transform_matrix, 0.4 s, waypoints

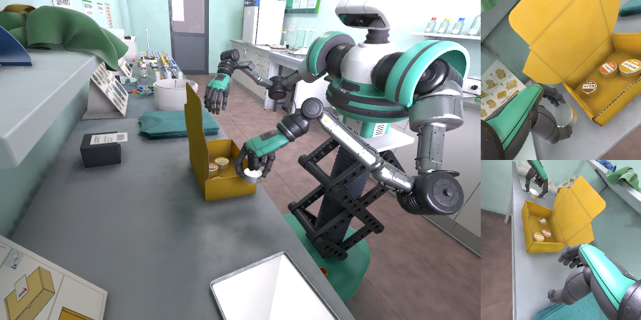R 489 -254 931, 5 7 -100, 61 78 9, 62, tips 15 8 124, 21 85 126, 4 85 125, -13 86 122, -27 88 109. L 503 160 890, 9 -1 -100, -98 16 -9, 43, tips 15 -16 124, 24 -74 125, 7 -74 125, -10 -42 56, -22 -42 51. Base. Camera 733 662 1244, -31 -81 -50, -95 32 7
right matrix: -0.788 0.614 0.054 0.489 0.616 0.785 0.069 -0.254 0.000 0.088 -0.996 0.931; gripper: 0.062; thumb: 0.015 0.008 0.124; index: 0.021 0.085 0.126; middle: 0.004 0.085 0.125; ring: -0.013 0.086 0.122; little: -0.027 0.088 0.109
left matrix: -0.162 -0.982 0.092 0.503 -0.987 0.162 -0.005 0.160 -0.010 -0.092 -0.996 0.890; gripper: 0.043; thumb: 0.015 -0.016 0.124; index: 0.024 -0.074 0.125; middle: 0.007 -0.074 0.125; ring: -0.010 -0.042 0.056; little: -0.022 -0.042 0.051
base: 0.000 0.000 0.000

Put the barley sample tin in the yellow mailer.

right thumb: 0.015 0.009 0.125; middle: 0.005 0.086 0.125
left matrix: -0.527 -0.845 0.094 0.514 -0.850 0.525 -0.050 0.129 -0.007 -0.106 -0.994 0.902; gripper: 0.028; thumb: 0.018 -0.040 0.119; index: 0.023 -0.062 0.123; middle: 0.006 -0.062 0.122; ring: -0.011 -0.042 0.056; little: -0.021 -0.041 0.052
